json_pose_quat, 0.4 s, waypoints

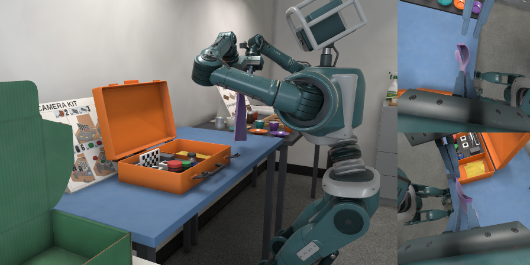R 389 -200 315, 3 57 -82, 100 -5 0, 15. L 388 -97 300, -3 -50 -87, -100 6 0, 2. Base. Camera -136 1273 417, 44 -87 -21, -89 -46 1
{"right": {"position": [0.389, -0.200, 0.315], "rotation": [0.203, -0.693, -0.657, -0.217], "gripper": 0.015}, "left": {"position": [0.388, -0.097, 0.300], "rotation": [0.189, 0.664, -0.702, 0.177], "gripper": 0.002}, "base": [0.000, 0.000, 0.000]}

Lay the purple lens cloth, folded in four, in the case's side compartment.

{"right": {"position": [0.389, -0.206, 0.318], "rotation": [0.200, -0.697, -0.653, -0.216], "gripper": 0.050}, "left": {"position": [0.390, -0.095, 0.316], "rotation": [0.162, 0.671, -0.708, 0.148], "gripper": 0.003}}
